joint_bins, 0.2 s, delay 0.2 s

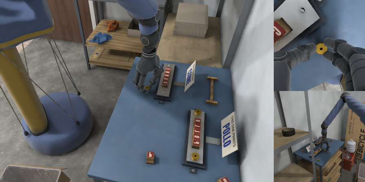R joints -12 119 -30 120 -40 7 -70, 440 -685 33, 0 1 -100, -99 -15 0, 14, tips 0 -18 176, 15 18 178, -15 19 177. Torso joints 682. Base. Camera 34 -1345 761, 33 63 -70, 88 -47 -1

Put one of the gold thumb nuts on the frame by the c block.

126 139 127 127 133 137 69 0 128 127 129 128 128 128 128 129 128 128 128 128 128
